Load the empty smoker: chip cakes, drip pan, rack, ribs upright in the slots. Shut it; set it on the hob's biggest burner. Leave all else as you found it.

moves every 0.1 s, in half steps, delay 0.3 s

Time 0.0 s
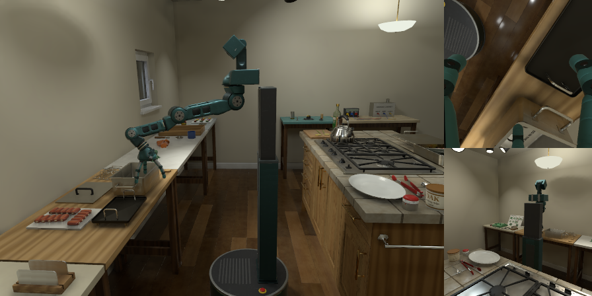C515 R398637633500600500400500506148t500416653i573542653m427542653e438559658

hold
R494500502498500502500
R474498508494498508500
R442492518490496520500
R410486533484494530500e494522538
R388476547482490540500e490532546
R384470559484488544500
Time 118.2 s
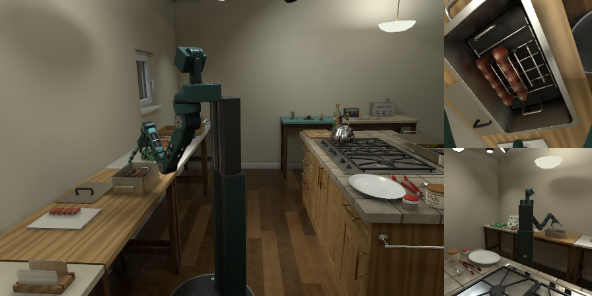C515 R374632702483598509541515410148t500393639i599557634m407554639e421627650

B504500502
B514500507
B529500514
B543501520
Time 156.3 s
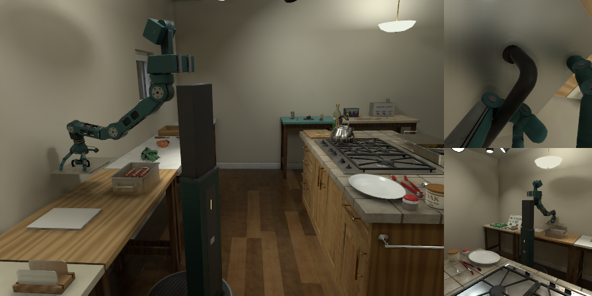C515 R290632657495590457490457411105t500521598i570540654m430540653e356577653

B498500498
B489500490
B476500477
Rt500507500i502501498m498501499 B461501463
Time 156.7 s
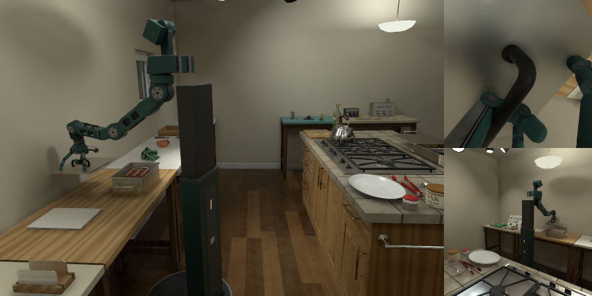C515 R290632657495590457490457411105t500521598i570540654m430540653e356577653

R512488498t500509497i503502498m496502499 B450502451
R513488499t500509493i504502496m495503498 B441503444
Rt500506492 B437503441
Rt500502493i501501499m499500500 B437504441
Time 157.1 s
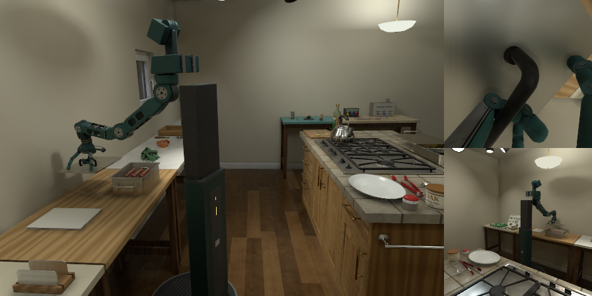C515 R301633664492590457483457412109t500524599i571541653m429541653e365577653

Rt500497498i499499502m503498501 B440503443
B448503451
B457502462
B471501473
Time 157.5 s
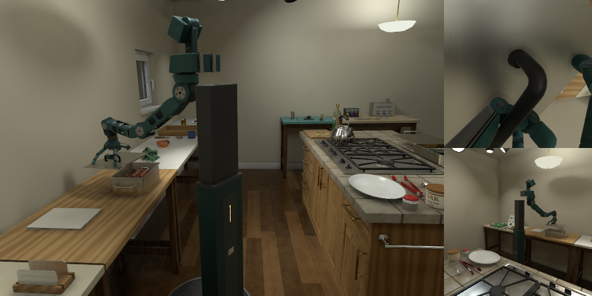C515 R334632675484590460468457416118t500530593i574543650m425543651e392577654

B485501488
R492502503
hold
hold
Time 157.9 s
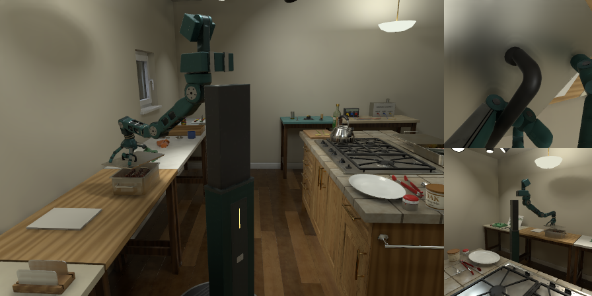C515 R353631677480590462460457419114t500527594i573542652m427542652e412577651

hold
hold
R507492496
hold
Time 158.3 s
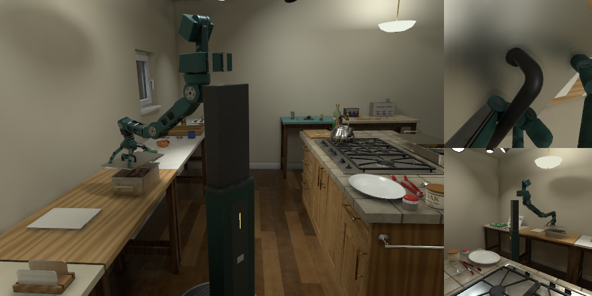C515 R351633678480590461460457420114t500526594i573542652m427542652e412577650

hold
hold
hold
E504500
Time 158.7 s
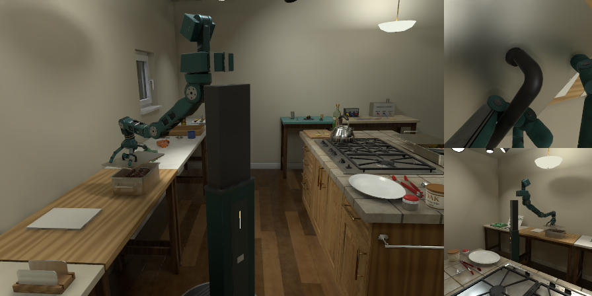C515 R353632677480590462460457419114t500526594i573542652m427542652e413577650

E524500
E553500
E580500
E590500
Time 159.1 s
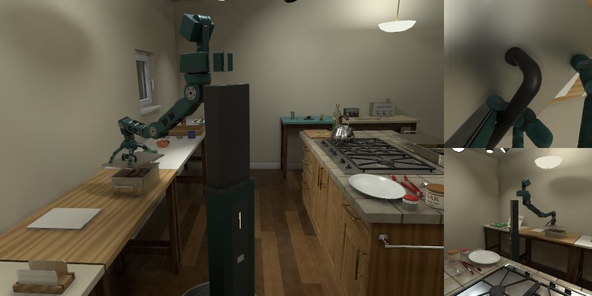C515 R352632677480590461460457419114t500527594i573542652m427542652e413577650

E577500
hold
hold
hold
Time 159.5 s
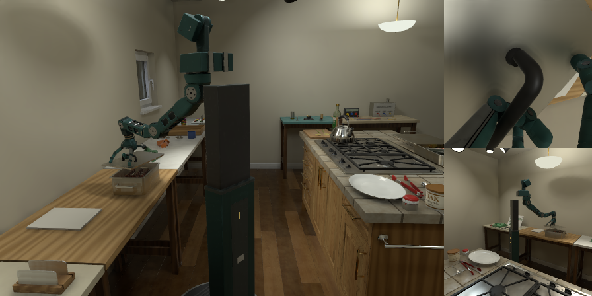C515 R352632677480590461460457419114t500526594i573542652m427542652e413577650

hold
hold
hold
hold
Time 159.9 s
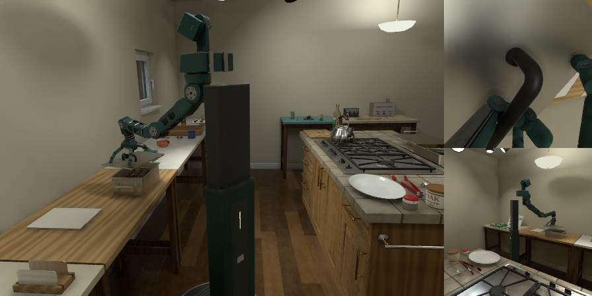C515 R352632677480590461460457419114t500526594i573542652m427542652e413577650

R494500481502498499500
R488502460502494499500
R482506434502490499500
R477510415502488499500
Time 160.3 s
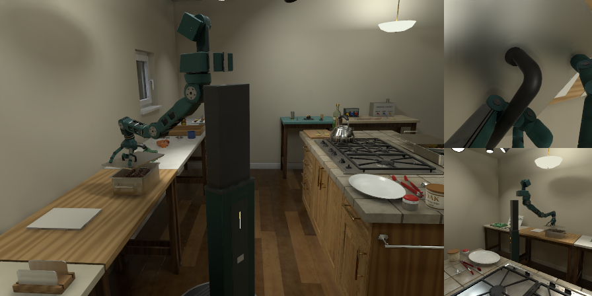C515 R352632677480590461460457419114t500527594i573542652m427542652e413577650

R476514398502488499500
R479514388502486499500
R485514381502484499500
R491514381502484499500
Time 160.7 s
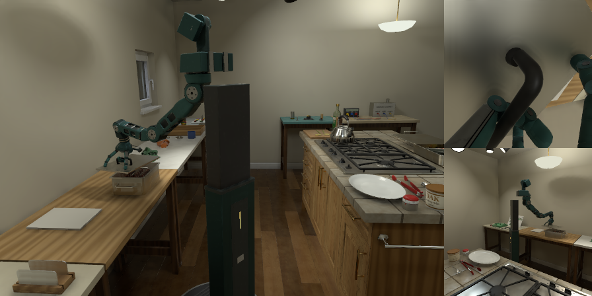C515 R348634663483590460466457417113t500526594i573542652m427542652e411580644

R498514382502484499500
R504516382501484497500
R509516382502484499500
R515514386502484499500
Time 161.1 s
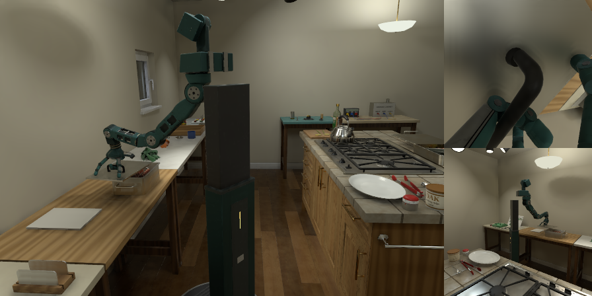C515 R345638638488590459475457413114t500526594i573542652m427542652e411585631

R518512400500486500500
R519510417500488500500
R517508439500490500500
R512504461502494499500
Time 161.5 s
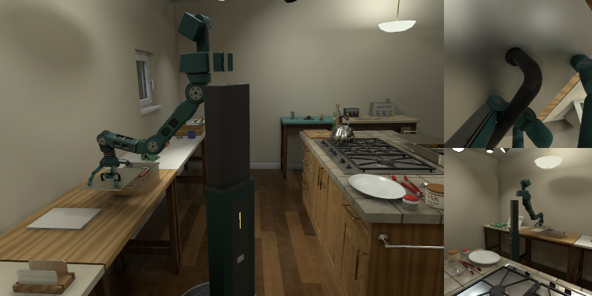C515 R347641614493591458485458411114t500527594i573542652m427542652e414590619

R508500482
hold
hold
hold
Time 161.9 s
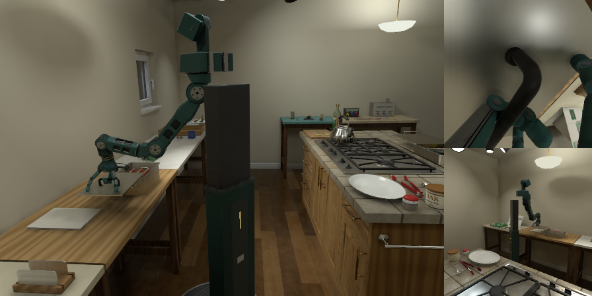C515 R350644602495590458490457410113t500526595i573542652m427542652e417593613

hold
R498514501500502500500
R496528500497506499500
R497526499494506500500t500500507i497498501m502499501
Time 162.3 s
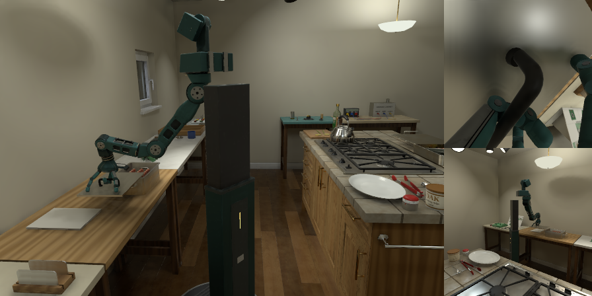C515 R351643602495590457490457410114t500526594i573542652m427542652e417593612

R497514499492502501500t500499510i496497502m503498502
R502508499494500500500t500498511i494497503m504498503
R501508497492500501500i498499501m502499501
Rt500501500i501501500m500500499
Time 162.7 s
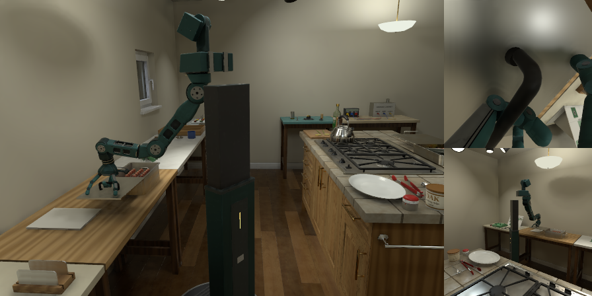C515 R350648602494589454487453412112t500526599i572542652m428542652e417593613

Rt500504492i502501499m499501499
Rt500506486i502501499m498501499
Rt500506485
R500500500500500500500t500503490 B500500500
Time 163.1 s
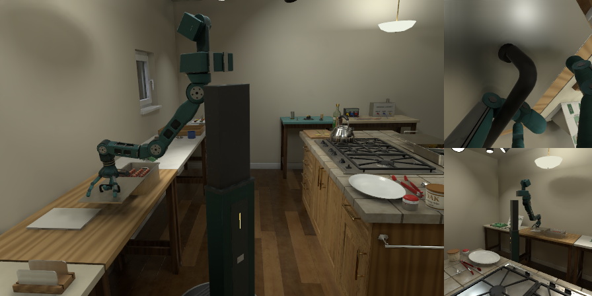C515 R350650601494586449487449415107t500525606i570540654m430540653e417593614

Rt500498498
Rt500493506
Rt500493506
Rt500493505
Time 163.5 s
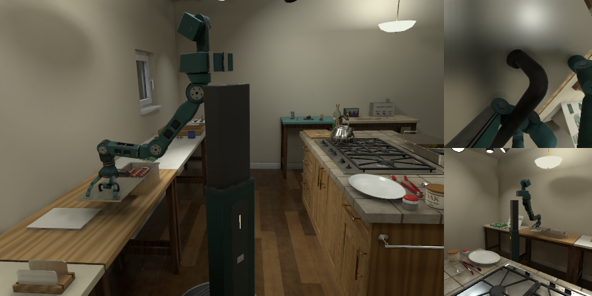C515 R350650601494586449487449415113t500530592i571541653m429541653e417593614

Rt500494504
R501496504t500499501
R503496507t500505498
R504496511503500501500t500511493
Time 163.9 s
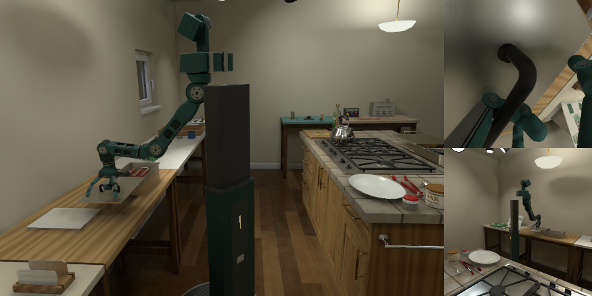C515 R350650601494586449487449415107t500521600i571541653m429541653e417593614

R503496514t500511496
R503496514t500511498
R503498512502500499500t500508499
R502498510t500501497
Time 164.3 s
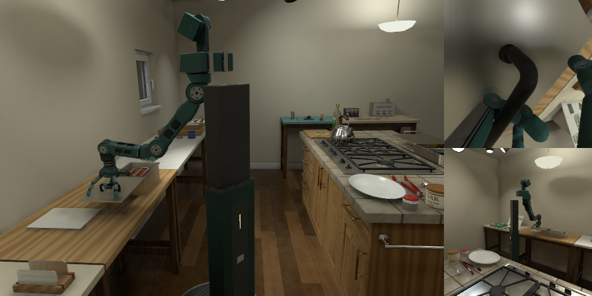C515 R350650603493586450488449415111t500527598i571541653m429541653e418594615

R503498512t500494504
R501496513t500492506
R503498514504500499500t500492506
R503498512t500492505
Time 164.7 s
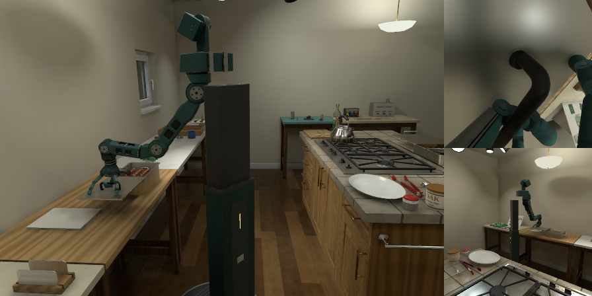C515 R350650605493586450488449415116t500533598i571541653m428541652e418594616

R503498512t500494503
R501498513t500498497
R501498513t500505488
R502498510t500509482
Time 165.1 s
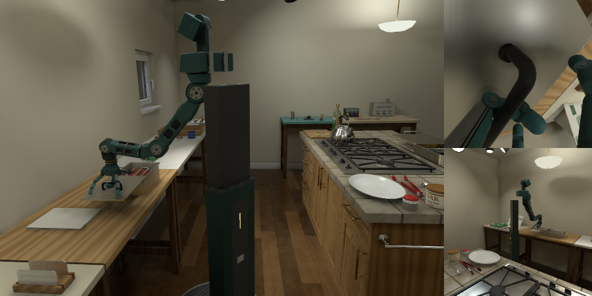C515 R351650607494587451487451414108t500522607i571541653m428541652e418594617

R502498506503500501500t500509483
Rt500506481
Rt500501489
Rt500497499
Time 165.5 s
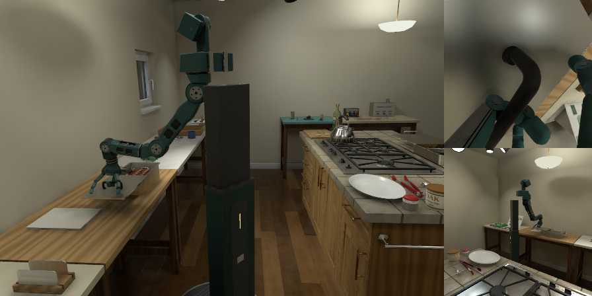C515 R351650610494587451487451414111t500527594i571541653m428541652e418594618

Rt500494509m502499501
R501496502t500495514i499499500m503498501
R501494502t500494520m502499501
R501494502t500494522m499500500
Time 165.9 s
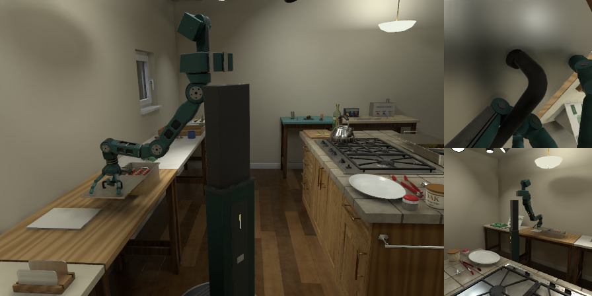C515 R351650610493587451488450414112t500527586i572541652m428542652e418594618

Rt500497518i501500500
Rt500505507
Rt500512491
Rt500511484
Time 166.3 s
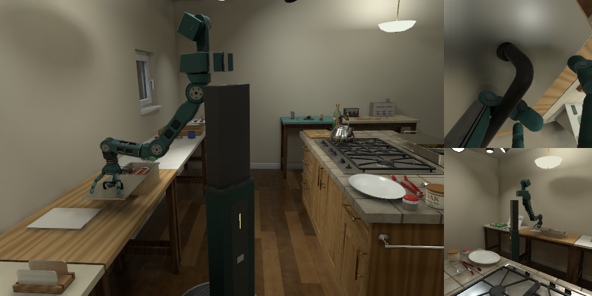C515 R351649610493587452488451414105t500520612i571541653m429541653e418594618

hold
hold
Rt500501497i514508493m486508493
Rt500501498i517510490m483510490
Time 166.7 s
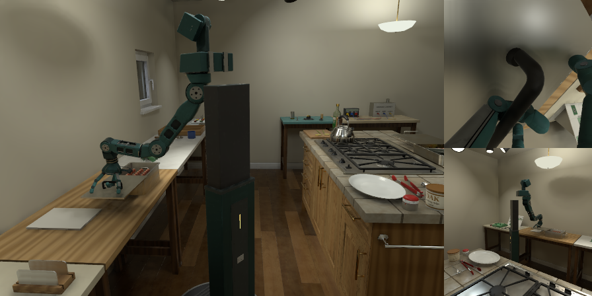C515 R351649610493587452488451414113t500530606i571541653m429541653e418594618

Ri517510489m484509490
Rm491505493
Ri505503497m495503496
hold
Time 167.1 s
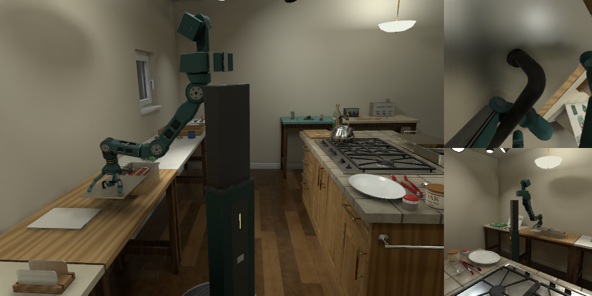C515 R351649610494587452488451414134t500531603i584549646m416549646e418594618

hold
hold
hold
hold
R504498520502498499500
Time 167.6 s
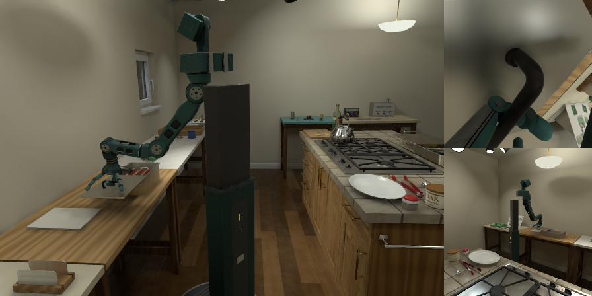C515 R351649610494587452488451414145t500531602i592553641m409553641e418594618

R506498541504498500500
R509498559504498500500
R509498565506496500500
R509498572506496500500
R509498576506498500500
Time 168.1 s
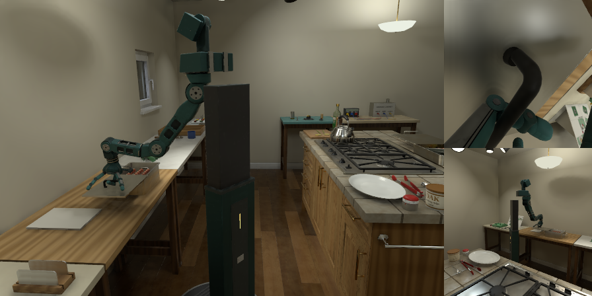C515 R351649614494588453488452413145t500531603i592553641m409553641e418594619

R511498582506500500500
R509498587506500500500
R510498589506500500500
R510496589506500500500
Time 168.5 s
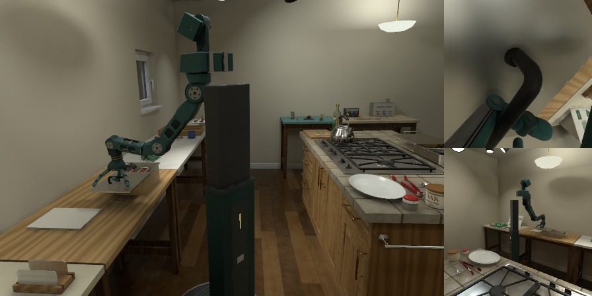C515 R353650628495589455490455411145t500531603i592553641m409553641e419594625

R512496588506500500500
R510496589507500501500
R510496589509500501500
R511496586510500498500
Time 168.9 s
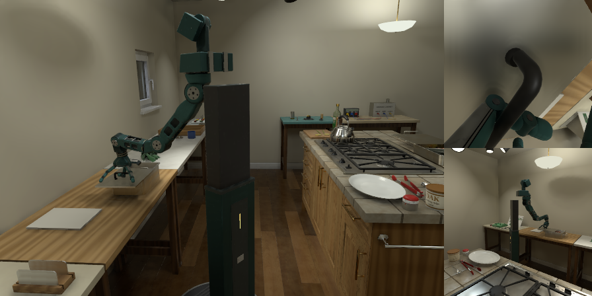C515 R355650646496591458490458410145t500531603i592553641m409553641e418591632

R509494582510500498500
R507494572509500501500
R506494553
R505492535506500500500
